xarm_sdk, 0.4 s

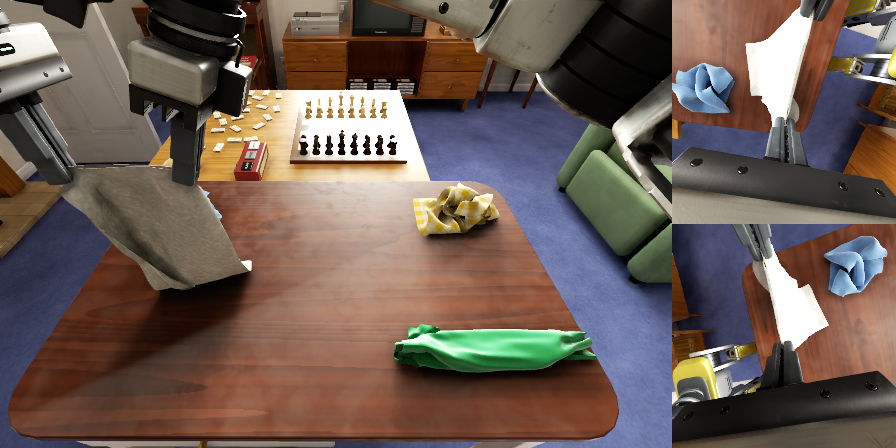R 379 153 1091, -12 34 -93, 99 0 -13, 2. L 379 283 1091, -13 -7 -99, -99 0 13, 2. Base. Head 0 46. Camera 121 0 1276, 70 0 -72, 0 -100 0
right.set_servo_cartesian([379.1, 153.1, 1090.9, -172.4, -19.8, 87.4])
right.set_gripper_position(18)
left.set_servo_cartesian([378.6, 283.2, 1090.9, 172.5, -4.2, -89.4])
left.set_gripper_position(16)
base.move(0.0, 0.0, 0.0)
head.move(0.0, 45.8)

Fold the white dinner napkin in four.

right.set_servo_cartesian([353.0, 116.7, 1140.8, -168.4, -19.7, 86.5])
right.set_gripper_position(36)
left.set_servo_cartesian([352.4, 247.0, 1141.3, 168.8, -4.1, -89.1])
left.set_gripper_position(30)
base.move(-0.1, 0.0, 0.0)
